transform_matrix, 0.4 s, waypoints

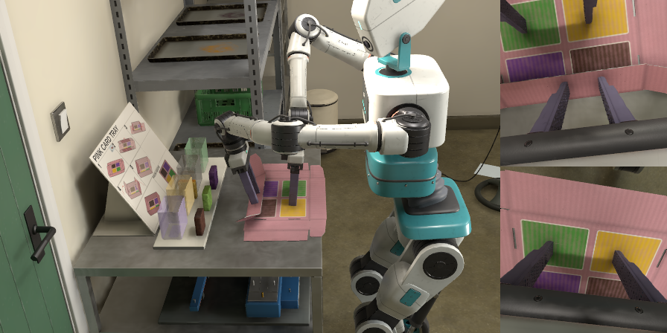R 365 -16 15, 10 0 -100, 0 100 0, 103. L 485 18 28, -25 0 -97, -1 100 0, 50. Base. Camera 279 1680 1003, 11 -88 -46, -99 -9 -7
right matrix: -0.995 0.003 0.098 0.365 0.003 1.000 0.000 -0.016 -0.098 0.000 -0.995 0.015; gripper: 0.103
left matrix: -0.967 -0.005 -0.253 0.485 -0.006 1.000 0.001 0.018 0.253 0.003 -0.967 0.028; gripper: 0.050
base: 0.000 0.000 0.000

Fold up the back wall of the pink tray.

right matrix: -0.994 0.007 0.105 0.367 0.007 1.000 0.001 -0.016 -0.105 0.002 -0.995 0.006
left matrix: -0.967 0.003 -0.254 0.494 0.003 1.000 0.003 0.020 0.254 0.003 -0.967 0.040; gripper: 0.051
